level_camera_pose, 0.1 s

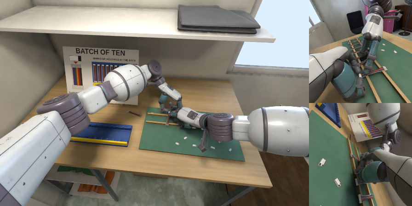R 152 612 467, 7 89 45, -74 -25 62, 0, tips 44 96 117, 40 137 150, 7 50 80. L 88 618 528, -2 94 -35, -98 5 20, 5, tips 24 -38 133, 27 -72 135, 9 -54 91. Base. Head 0 46. Camera 630, 0 71 70, 100 0 0
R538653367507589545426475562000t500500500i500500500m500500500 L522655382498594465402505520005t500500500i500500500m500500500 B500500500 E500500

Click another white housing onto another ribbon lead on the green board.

R539658367514590540425483563000i504478505 L522655383498594465402505521000t501495499i501503498m500501496
